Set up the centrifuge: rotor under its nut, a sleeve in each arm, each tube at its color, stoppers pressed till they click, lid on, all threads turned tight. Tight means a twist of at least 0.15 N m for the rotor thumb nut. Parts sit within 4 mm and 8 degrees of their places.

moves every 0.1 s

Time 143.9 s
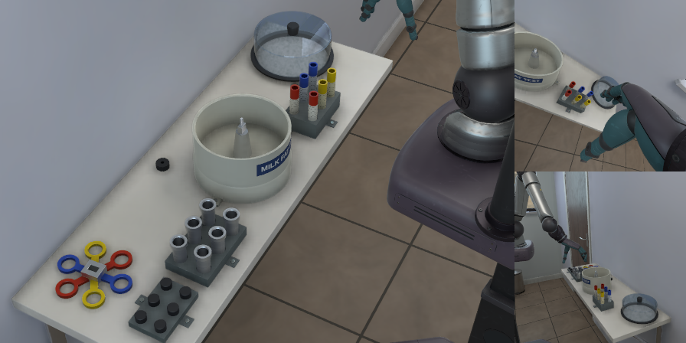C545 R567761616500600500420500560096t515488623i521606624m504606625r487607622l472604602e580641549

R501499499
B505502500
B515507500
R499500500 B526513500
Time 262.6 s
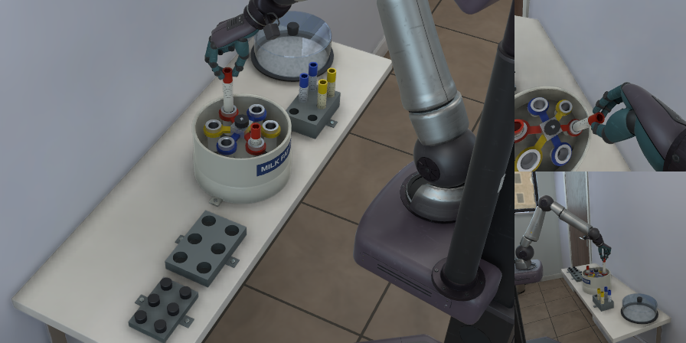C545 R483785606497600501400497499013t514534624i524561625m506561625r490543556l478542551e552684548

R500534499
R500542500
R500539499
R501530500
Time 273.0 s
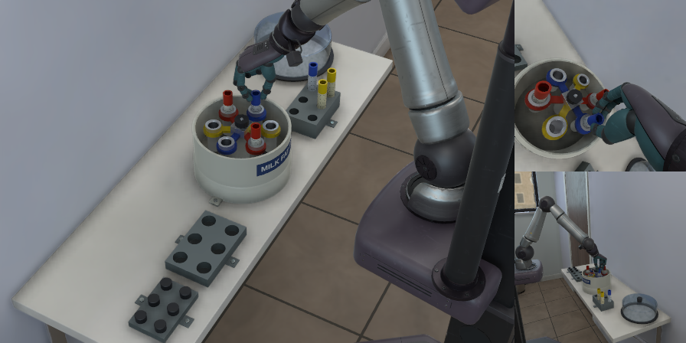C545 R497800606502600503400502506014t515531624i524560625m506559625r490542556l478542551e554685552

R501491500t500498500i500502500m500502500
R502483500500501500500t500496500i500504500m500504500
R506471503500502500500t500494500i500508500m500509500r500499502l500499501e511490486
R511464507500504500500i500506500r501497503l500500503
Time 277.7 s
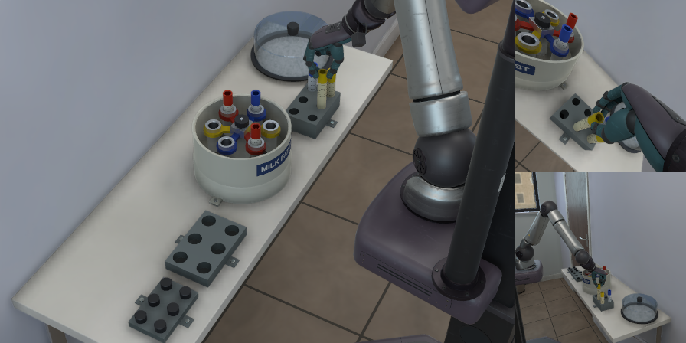C545 R536804634500600500404500528013t515534624i524562625m506561625r490541559l479540553e564692569

R492436487500495500500e505474461
R484439477500493500500r500501498l500501498e505474458
R476446466500492500500e504475455
R469458457500492500500e504478455
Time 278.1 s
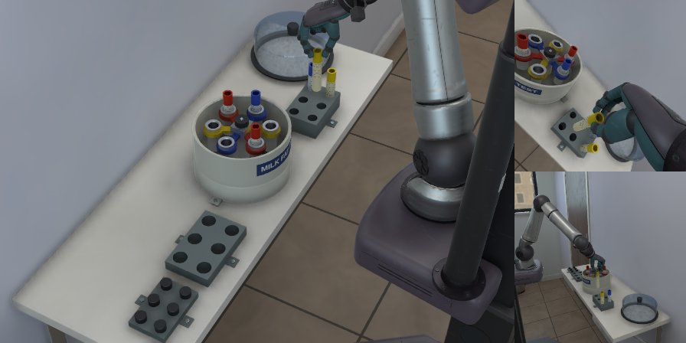C545 R531786627500600500402500521013t515534624i524562625m506561625r490542557l479541551e566684556

R465468450500492500500r499501499l500501499e505481457
R462478446500492500500
R461484444499492500500
R461490443499492500500
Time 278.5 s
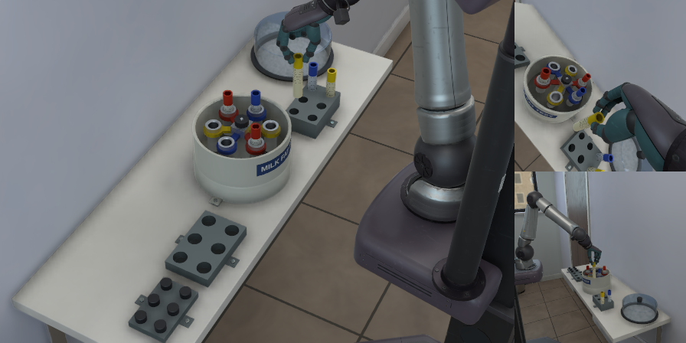C545 R519779611500600500401500512013t515534624i524562625m506561625r490542556l478542551e567678543

R461493444499493500500
R465498450500493500500
R471502457500494500500
R480506470
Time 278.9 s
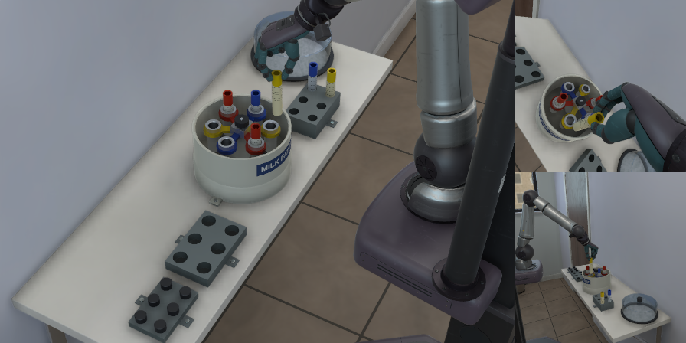C545 R508779596500600500400500505013t515534624i524562625m506561625r490542556l478542551e569676535

R488508481
R494507491500499500500
R498504496
hold
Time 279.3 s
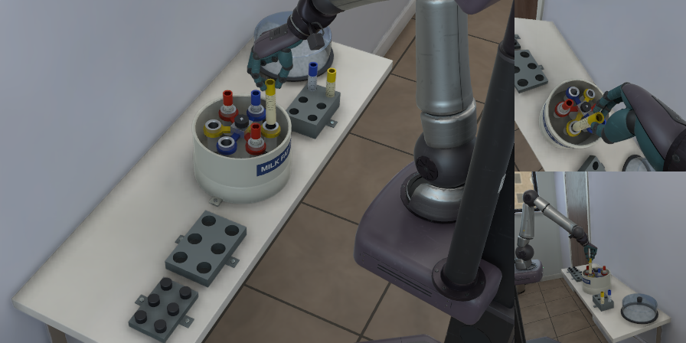C545 R505781592500600500400500504013t515534624i524562625m506561625r490542556l478542551e568676534

hold
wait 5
R502502501500500502500
R503504501500500503500
R503505501
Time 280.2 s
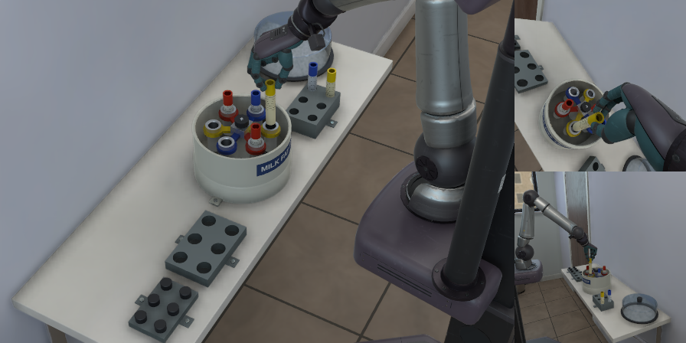C545 R505781592499600500400499504013t515534624i524562625m506561625r490542556l478542551e568676535

R503504501
R502505500t500510497r500501500
R502508500
R501515500
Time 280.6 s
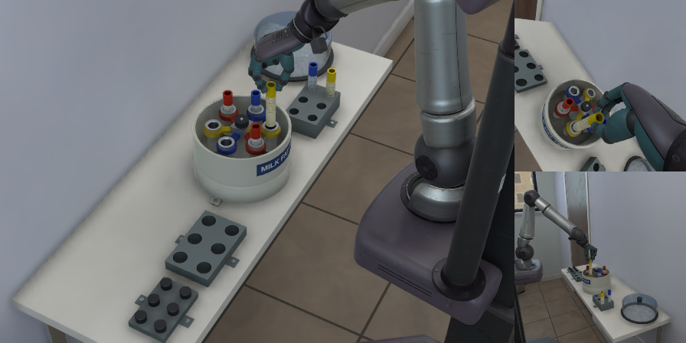C545 R506783593498600500400498504013t515534624i524562625m506561625r490543556l478542551e568676536

R501523500
R501533501
R501541501
R501539500
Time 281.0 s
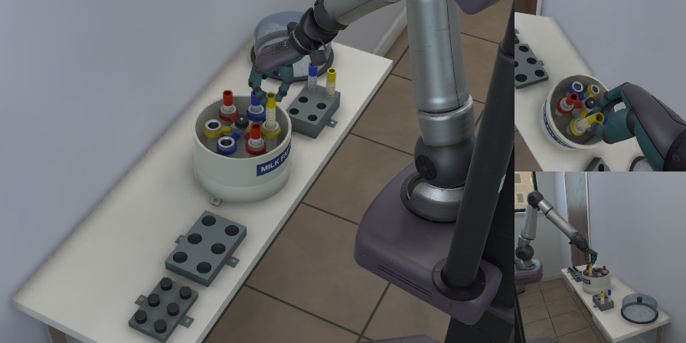C545 R506792593498600500400498504013t515534624i524562625m506561625r490543556l478542551e564678541

R501530500
R501517500
hold
hold
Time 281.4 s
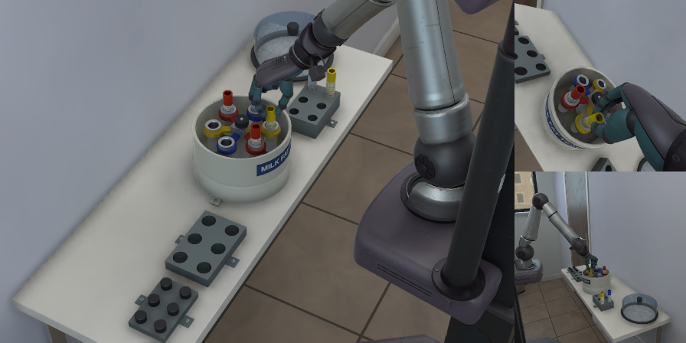C545 R506800593498600500400498504013t515534624i524562625m506561625r490543556l478542551e561681547

hold
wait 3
Rt500512496i499494498m499494497
Rt500506498i500497499m500497498
R501499500t501500500i500501500m501500500
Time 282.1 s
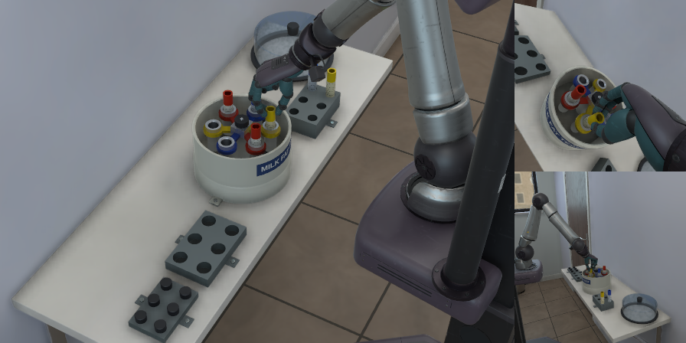C545 R506800593498600500400498504014t515533624i524562625m506561625r490543556l478542551e561681547

R501494500t500498500i500503500m501503500
R501486500t500496500i500504500m500504500
R502474503t499493500i500506500m499507500r500499502l500499502
R505460507i500504500m499505500r500497504l500499503
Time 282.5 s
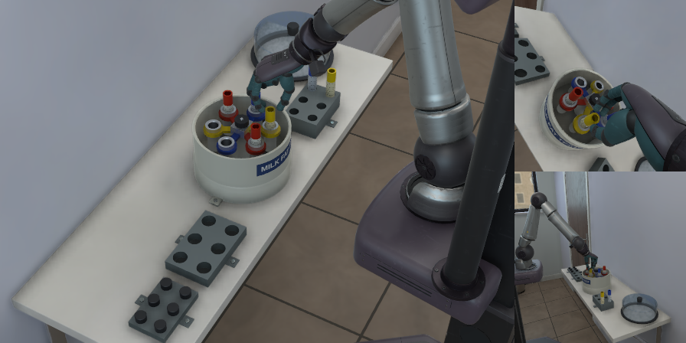C545 R506795594498600500400498504026t515527624i524568625m506567625r490542557l478541552e562680544

R509460517i500501500r500497505l501498506
R514472529r500499506l500500504e508498500
R520490543500500499500l500500502
R525506554r500501503l500500502
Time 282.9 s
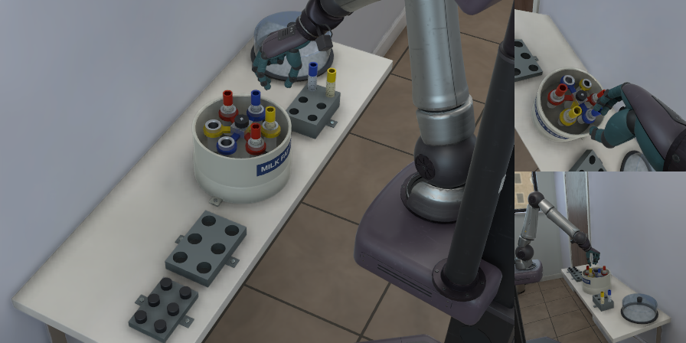C545 R510787603498600500400498504028t515525624i524568625m506569625r490540564l478540556e565679543

R528515561r500500502
R530520564r500500502
R531521565l501500501
R531522566
